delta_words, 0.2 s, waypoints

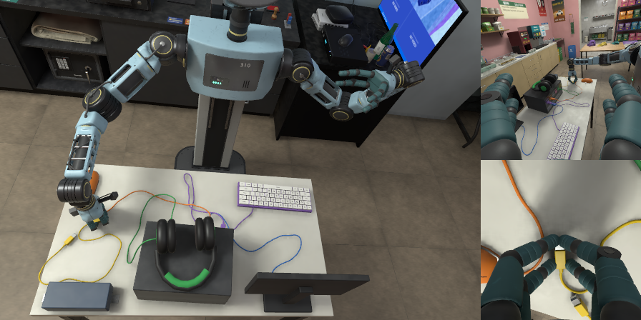R -300 1065 437, 11 99 6, 45 0 -89, 0, tips 19 -9 128, 19 5 127, -19 12 130, -19 -13 130. L 444 601 696, -91 7 -42, -40 14 90, 112, tips 19 66 131, 19 -66 131, -19 -66 131, -19 66 131. Base. Camera 1084, 14 82 56, 99 -17 0

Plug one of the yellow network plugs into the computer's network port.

R right 13 up 14 near 6 cw 11 open 4t500496502i500505502m500497499r500503499 L right 0 tipaway 0 B500500500
